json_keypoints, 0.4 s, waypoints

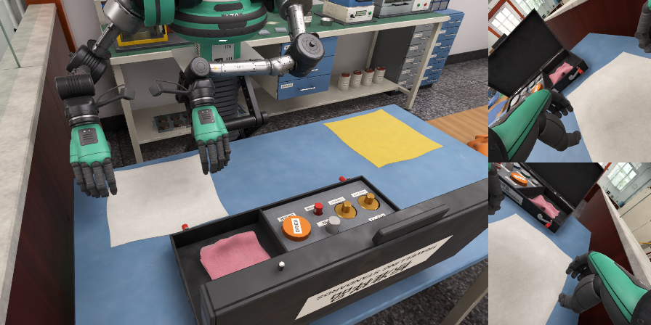R 408 -426 69, 4 -1 -100, 100 -1 4, 40, tips 15 20 125, 21 75 125, 4 74 125, -13 75 122, -27 77 109. L 421 -201 68, 4 -1 -100, -99 11 -4, 40, tips 15 -19 124, 21 -75 125, 4 -75 125, -12 -75 122, -28 -77 109. Base. Camera 1025 -368 546, -72 33 -61, 41 91 1
{"right": {"points": [402.7, -424.8, 188.9, 377.6, -425.4, 67.7, 437.5, -425.9, 70.2], "thumb": [15.0, 19.6, 124.5], "index": [21.1, 74.6, 125.2], "middle": [3.8, 74.3, 125.2], "ring": [-12.7, 75.0, 121.9], "little": [-27.4, 76.9, 109.4]}, "left": {"points": [416.0, -199.1, 187.7, 390.7, -197.4, 66.6, 450.7, -203.8, 69.0], "thumb": [15.0, -19.2, 124.4], "index": [20.7, -74.5, 125.4], "middle": [3.9, -74.7, 125.4], "ring": [-12.3, -75.2, 121.5], "little": [-28.1, -77.2, 109.4]}, "base": [0.0, 0.0, 0.000]}

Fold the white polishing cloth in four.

{"right": {"points": [401.1, -429.8, 135.6, 376.0, -430.4, 14.5, 435.8, -430.9, 16.9], "thumb": [14.8, 19.1, 124.5], "index": [21.2, 75.4, 125.2], "ring": [-12.8, 75.7, 121.9], "little": [-27.3, 77.6, 109.4]}, "left": {"points": [416.2, -204.4, 135.5, 391.1, -202.3, 14.4, 450.7, -209.2, 16.8], "thumb": [14.9, -19.4, 124.4], "index": [20.8, -75.0, 125.4], "middle": [3.7, -73.9, 125.2], "ring": [-12.3, -75.1, 121.5], "little": [-28.0, -77.1, 109.4]}, "base": [-0.1, 0.0, 0.000]}
